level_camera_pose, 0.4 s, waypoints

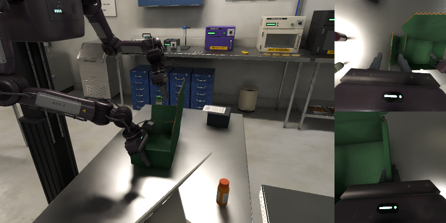R -79 524 663, 41 91 -8, -20 0 -98, 9. L -12 379 984, 24 94 -24, -18 -20 -96, 46. Base. Camera 544, -1 42 91, 100 1 0
R480631416541591492480500402009 L497595496524594476482480404046 B500500500

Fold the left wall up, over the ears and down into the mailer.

R480634416544589491480500402004 L498599504519590460483463409053
